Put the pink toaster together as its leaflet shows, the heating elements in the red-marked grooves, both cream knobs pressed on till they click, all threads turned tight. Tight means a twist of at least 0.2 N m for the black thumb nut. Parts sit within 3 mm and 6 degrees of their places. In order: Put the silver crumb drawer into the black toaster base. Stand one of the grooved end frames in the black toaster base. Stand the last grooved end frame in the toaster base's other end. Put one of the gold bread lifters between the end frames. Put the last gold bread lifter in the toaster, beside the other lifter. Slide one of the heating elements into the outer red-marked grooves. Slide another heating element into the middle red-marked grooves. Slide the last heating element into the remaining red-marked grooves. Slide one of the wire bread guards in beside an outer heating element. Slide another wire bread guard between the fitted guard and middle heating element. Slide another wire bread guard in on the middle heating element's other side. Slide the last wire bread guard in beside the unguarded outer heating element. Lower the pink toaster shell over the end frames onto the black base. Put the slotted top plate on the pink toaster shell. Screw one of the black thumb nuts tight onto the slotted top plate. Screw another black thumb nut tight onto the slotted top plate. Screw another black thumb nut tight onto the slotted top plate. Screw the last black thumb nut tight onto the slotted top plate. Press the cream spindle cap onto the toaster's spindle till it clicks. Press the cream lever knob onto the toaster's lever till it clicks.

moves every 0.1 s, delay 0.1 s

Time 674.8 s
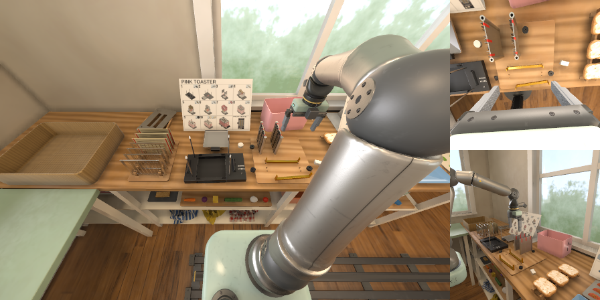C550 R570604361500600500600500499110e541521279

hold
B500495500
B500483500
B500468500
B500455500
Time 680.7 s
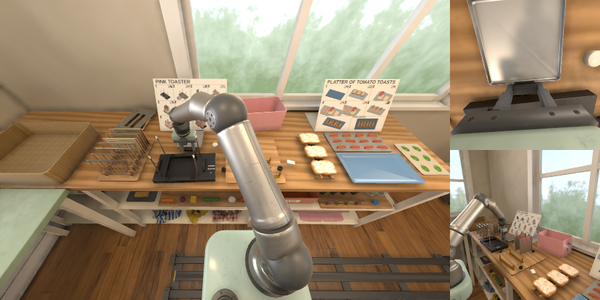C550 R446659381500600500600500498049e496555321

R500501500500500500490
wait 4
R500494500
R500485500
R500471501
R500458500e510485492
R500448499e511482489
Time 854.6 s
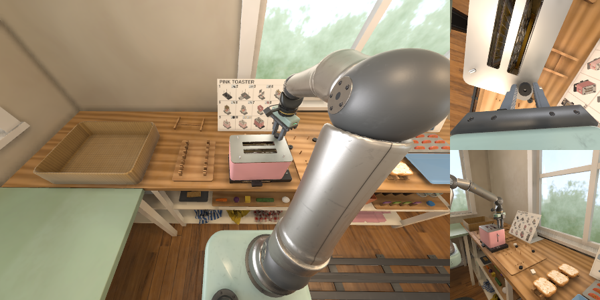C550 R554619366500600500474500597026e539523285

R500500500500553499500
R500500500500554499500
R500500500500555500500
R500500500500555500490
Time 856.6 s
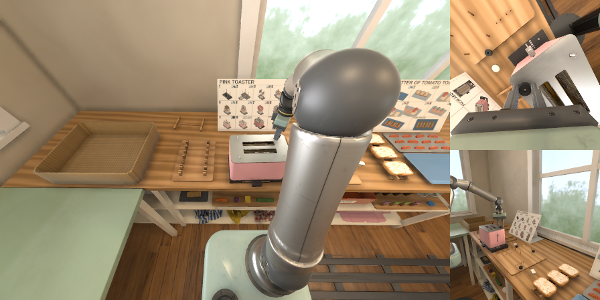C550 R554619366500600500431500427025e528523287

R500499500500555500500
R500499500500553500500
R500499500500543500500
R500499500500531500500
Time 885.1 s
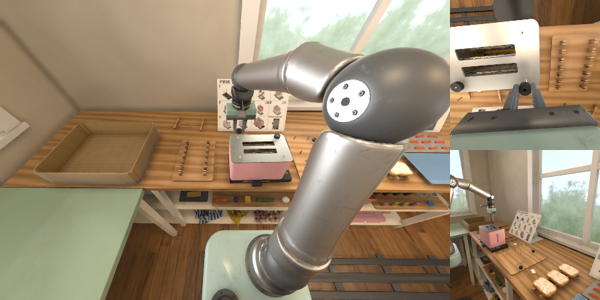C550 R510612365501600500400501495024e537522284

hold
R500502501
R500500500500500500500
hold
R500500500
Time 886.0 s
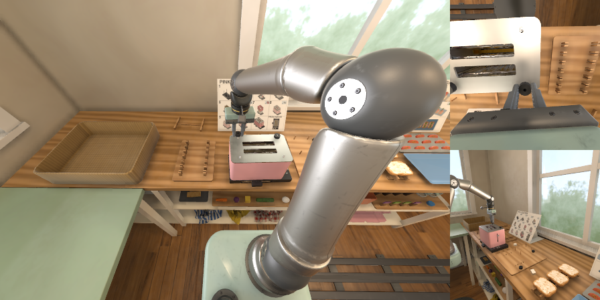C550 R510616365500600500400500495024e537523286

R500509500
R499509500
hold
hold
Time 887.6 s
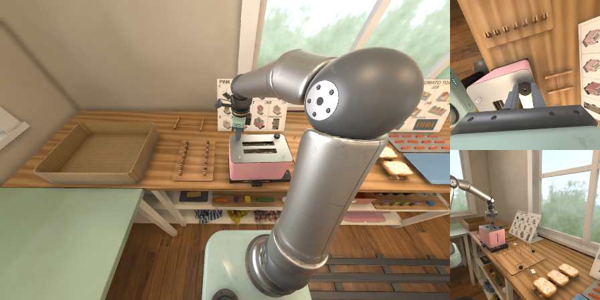C550 R510619365500600500541500591024e531523286

R499501500500555500500
R499501501500555500500
R499501501500555500500
R499501501500555500500
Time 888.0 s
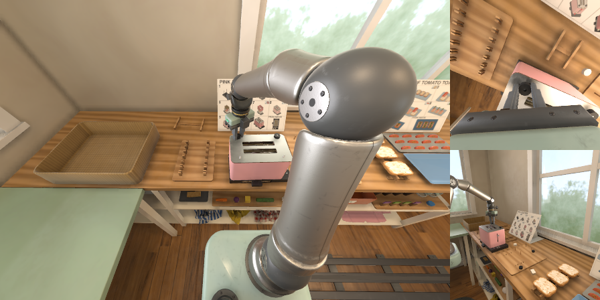C550 R510619365500600500595500532024e529523285

R499501501500556500500
R499501501500556500500
R499501501500555500500
R499501501500555499500
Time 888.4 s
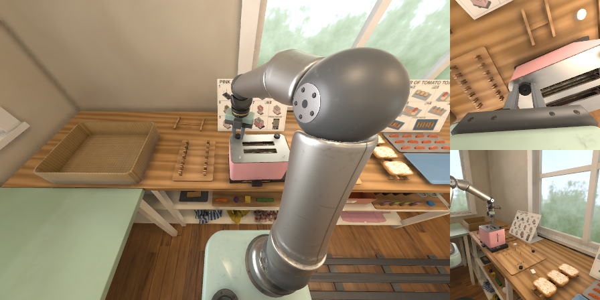C550 R510619365500600500587500451024e527522285

R499501501500555499500
R500501501500555499500
R500501500500555499500
R500501500500555499500
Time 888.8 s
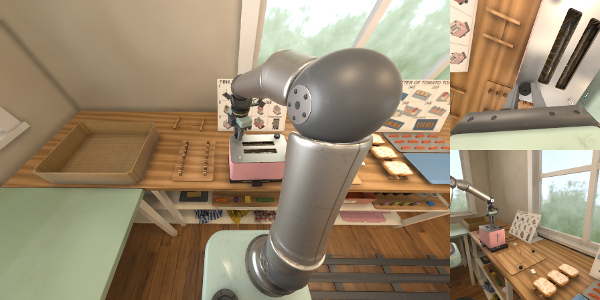C550 R510619365500600500522500403024e525522284

R500500500500556499500
R500500500500556500500
R500500500500555500500
R500500500500553499500
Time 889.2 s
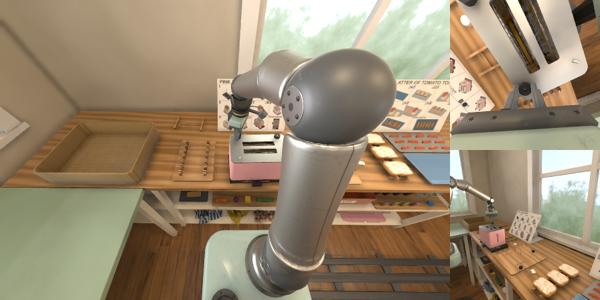C550 R510619365500600500442500419024e523522284

R500500500500544500500
R500500500500533500500
R499500500500519499500
hold
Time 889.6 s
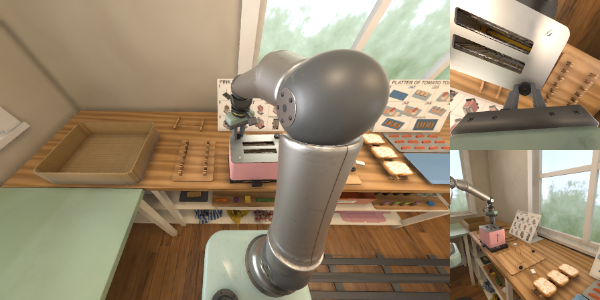C550 R510619365500600500409500458024e522523284

hold
hold
R499500500500487500510
R499500500500473500509
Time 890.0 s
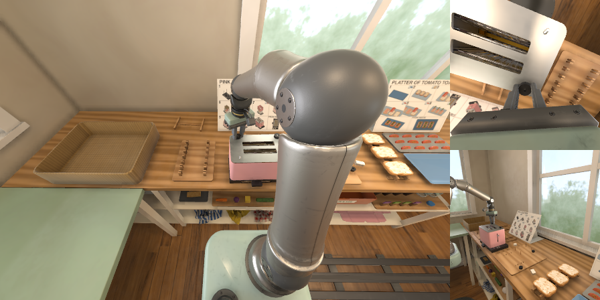C550 R510619365500600500412500452033e522523284

R500500500500460500500
R501500500500451500500
R500500500500446500500
R500500500500445500500
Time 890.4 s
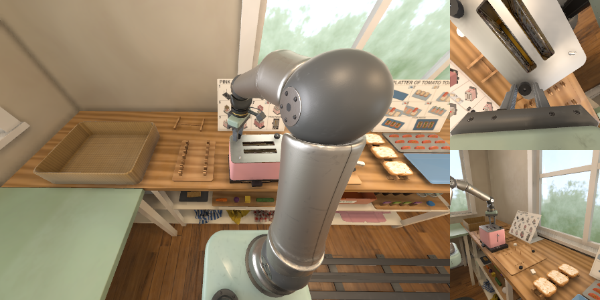C550 R510619365500600500464500407033e524522284

R500500500500446500500
R500500500500446500500
R500500500500445500500
R500500500499445500500
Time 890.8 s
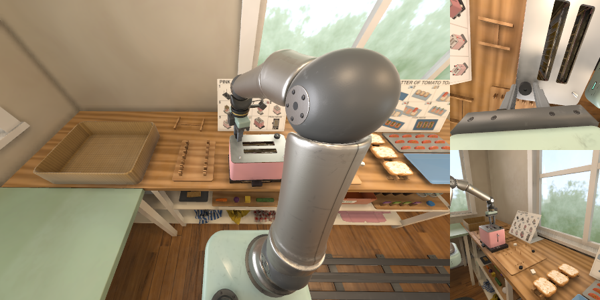C550 R510619365500600500546500411033e526522284

R500500500499446500500
R500500500500446500500
R500500500500446500500
R500500500500445500500
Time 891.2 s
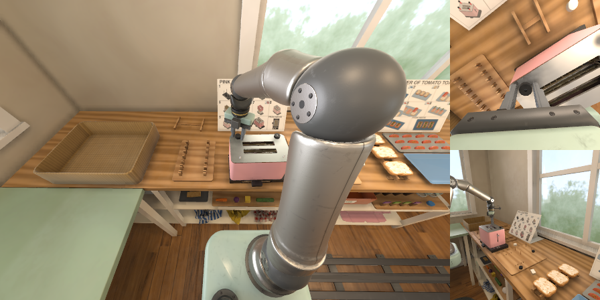C550 R510619365500600500596500474033e527523285

R500500500500445500500
R500500500500446500500
R500500500500446500500
R500500500500445500500
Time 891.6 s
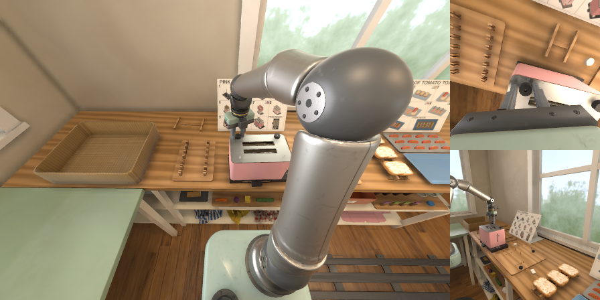C550 R510619365500600500584500554033e529523285

R500500500500446500500
R500501500499446500500
R500500500499445500500
R500500500500445500500
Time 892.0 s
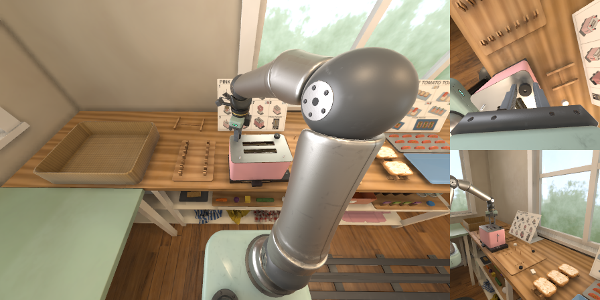C550 R510619365500600499517501599033e531523286

R500500500501446500500
R500500500500446500500
R501500500500445500500
R500500500500447500500
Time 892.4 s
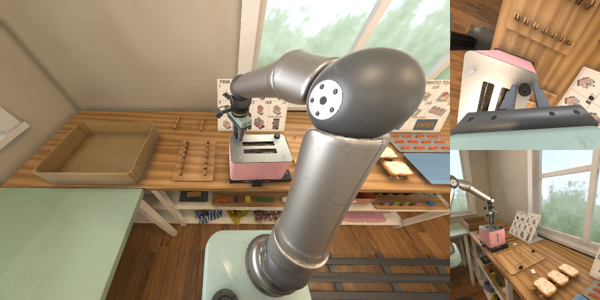C550 R510619365500600500438500578033e533523286

R500500500500457500500
R500500500500469500500
R500500500500483500500
hold
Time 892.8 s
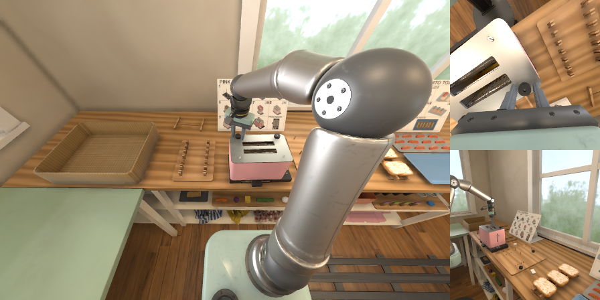C550 R510619365501600500408500540033e535523287

hold
hold
R500500500500512500485
R500500500500526500500
R499500501500540500500
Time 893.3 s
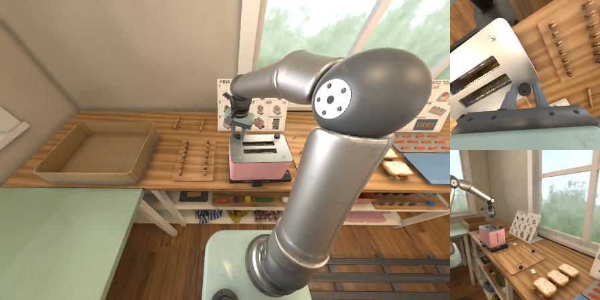C550 R510619365501600500414501551025e534523286

R499500501500550500500
R500500501500554500500
R500500500500555500490
R500500500501555500500
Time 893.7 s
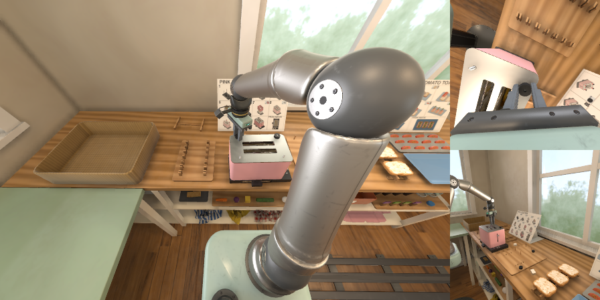C550 R510619365500600499472501596025e532523286

R500500500501554500500
R500500500500554500500
R500500500500555500500
R500499500500555499500
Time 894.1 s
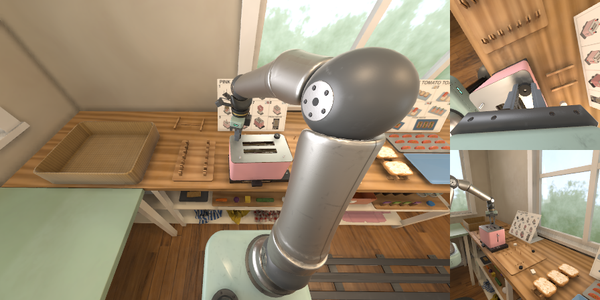C550 R510619365500600500552500585025e530523285

R500499500500555500500
R499499500500554500500
R499499500500554499500
R499499500500555500500
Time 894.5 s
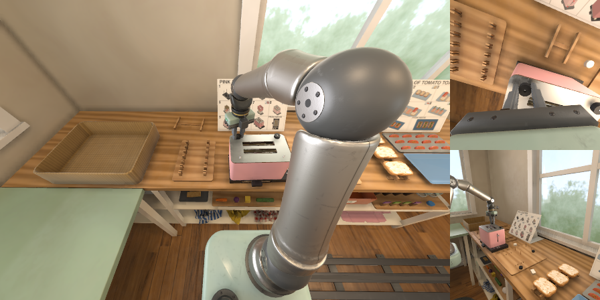C550 R510619365500600500598500519025e528523285

R499499499500555500500
R499499499500555500500
R499499499500554500500
R499499500500554500500
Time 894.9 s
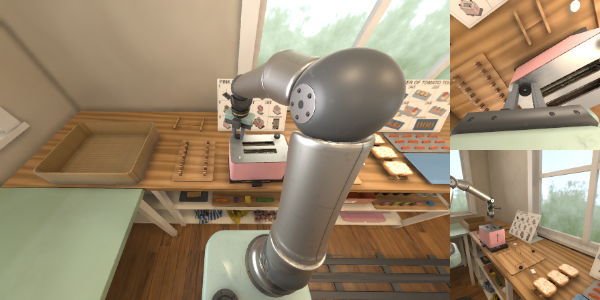C550 R510619365500600500580500439025e526522285

R499499500500555500500
R499499500500555500500
R498499500500554500500
R498499500500554500500
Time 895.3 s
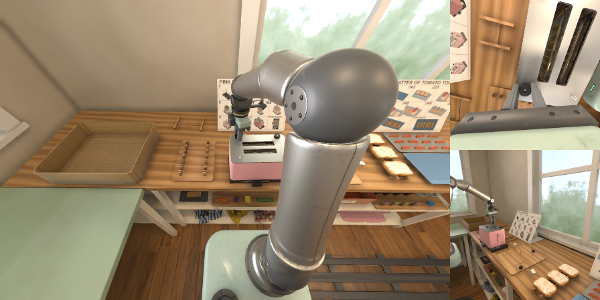C550 R510619365500600500508500400025e524523284

R498499500500554500500
R499499500500555500500
R499499500500553500500
R499499500500544500500
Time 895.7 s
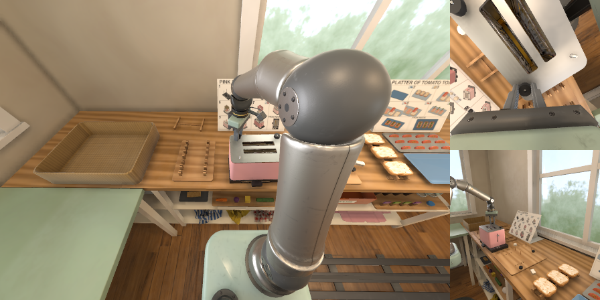C550 R510619365500600500432500427025e522523284

R499499501500532500500
R499499501500517500500
hold
R499499501500501500500
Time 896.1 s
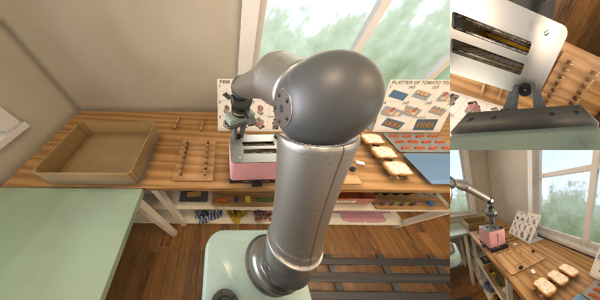C550 R510619365500600500409500459025e521523284

hold
hold
R499499501501488500510
R499499501501475500508
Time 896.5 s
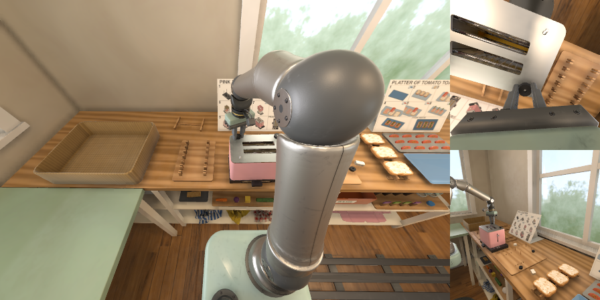C550 R510619365500600500409500458025e522523284

R500499500500461500500
R500500500500451500500
R500500500500446500500
R500500500500445500500
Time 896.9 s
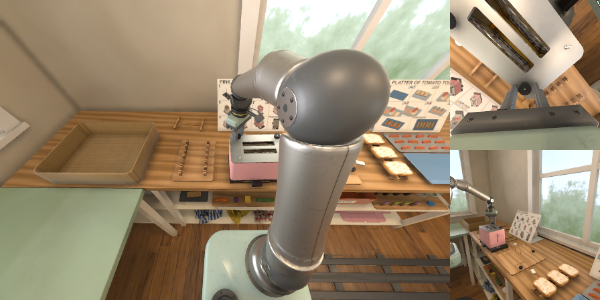C550 R510619365500600500452500412033e523522284

R500500500499445500500
R500500500499446500500
R500500500500446500500
R500500500500445500500
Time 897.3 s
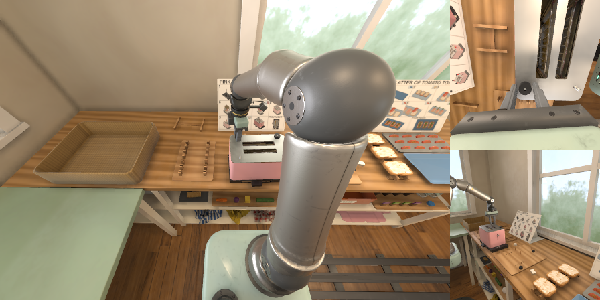C550 R510619365500600500533500406033e525522284

R500500500500445500500
R500501500500446500500
R500500499500446500500
R500500500499445500500
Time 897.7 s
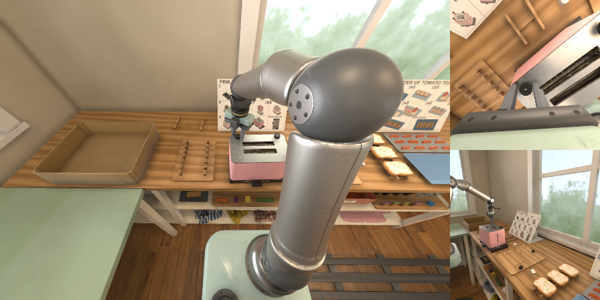C550 R510619365500600500592500461033e527522285

R500500500499445500500
R500500500500446500500
R500500500500446500500
R501500500500445500500
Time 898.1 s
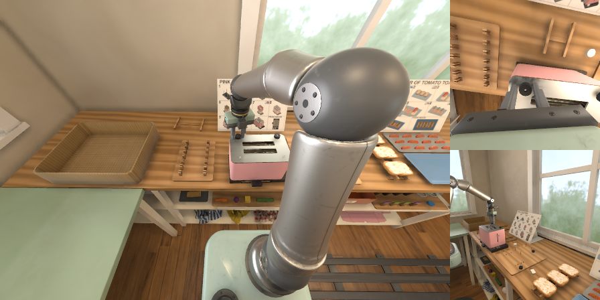C550 R510619365500600500591500542033e529523285

R500500500500446500500
R500500500500446500500
R500500500499445500500
R500500500499445500500
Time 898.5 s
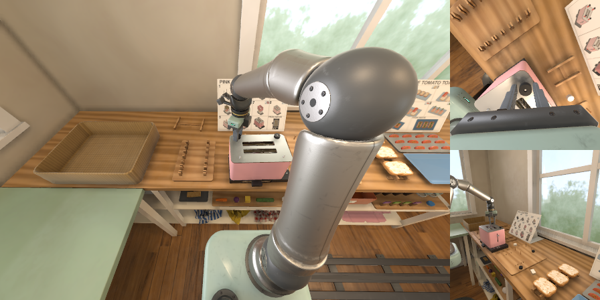C550 R510619365500600500530500596033e531523286

R500500500500446500500
R500500500500446501500e509501501
R500500500500445501500
R500500501500447500500
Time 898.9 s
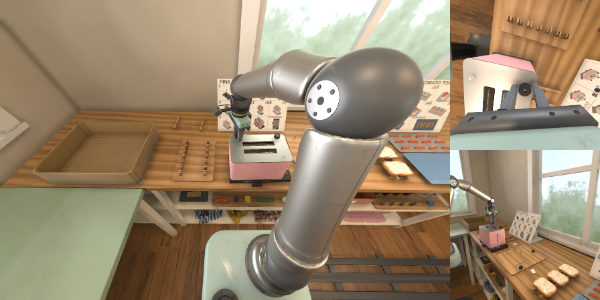C550 R510619365500600500449500586033e534523286

R499500500500458500500
R500500500500470500500
R501500500500484500500
R500500500
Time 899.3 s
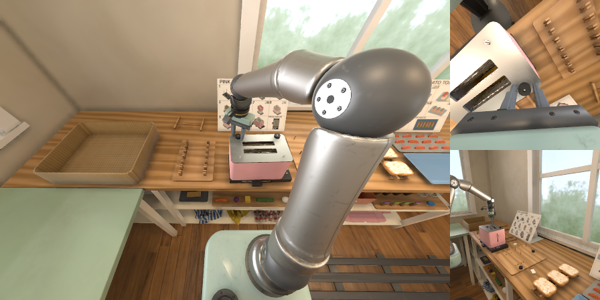C550 R510619365500600500410501545033e535523287

hold
hold
R500500500500511500485
R500500500500524500500
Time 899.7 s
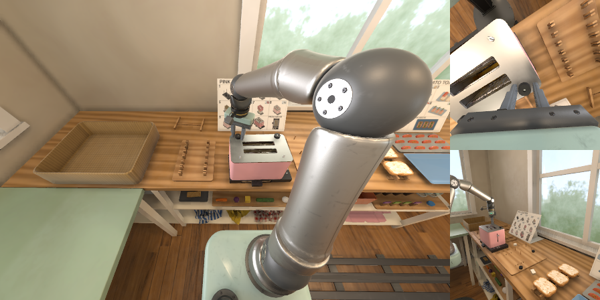C550 R510619365500600499413501549026e535523287

R499500501501538500500
R499500501501549500500
R499500500500554500500
R500500500500555500490
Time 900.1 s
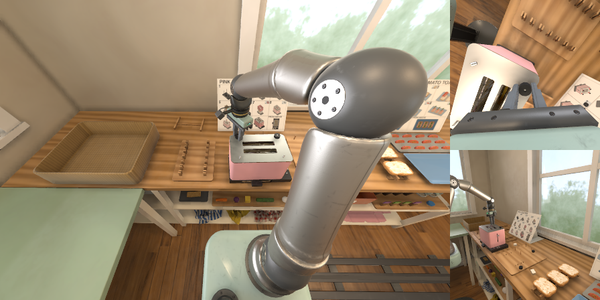C550 R510619365500600500464501593025e533523286

R500500500501554500500
R500500500501554500500
R500500500500555500500
R500500500500555500500
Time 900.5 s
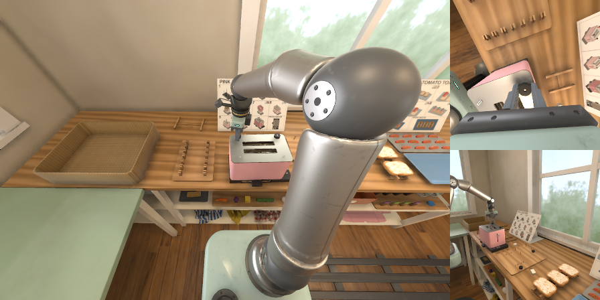C550 R510619365500600500545500589025e531523286

R499500500500554500500
R499500500500554500500
R499500500500555499500
R499499500500555499500
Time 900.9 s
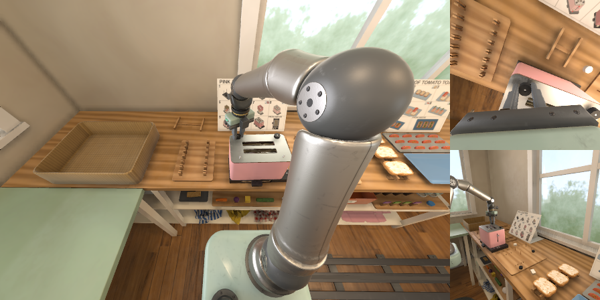C550 R510619365500600500596500527025e529523285

R499499500500554500500
R499499500500554500500
R499499500500555499500
R499499500500555499500
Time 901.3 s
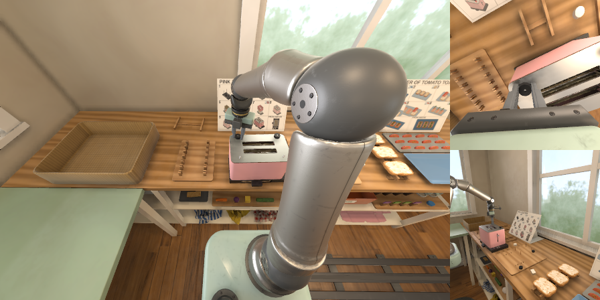C550 R510619365500600500584500446025e527523285

R499499500500554500500
R499499500500554500500
R499499500500555500500
R499499500500555500500
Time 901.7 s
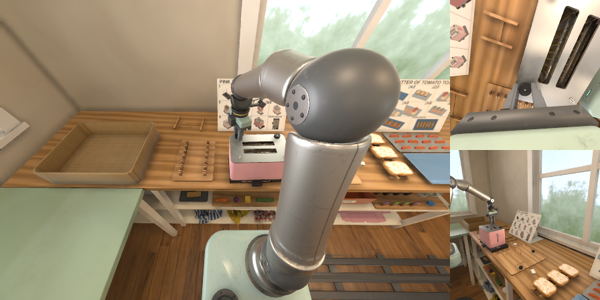C550 R510619365500600500517500401025e525522284

R499499500500554500500
R499499500500554500500
R499499500500555500500
R499499500500553500500
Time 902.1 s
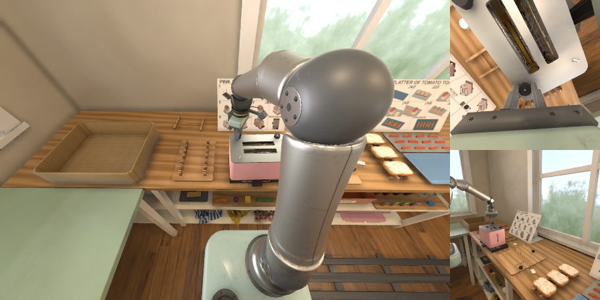C550 R510619365500600500438500421025e523522284

R499499500500542500500
R499499500500530499500
R499499501500516499500
R499499501500505500500
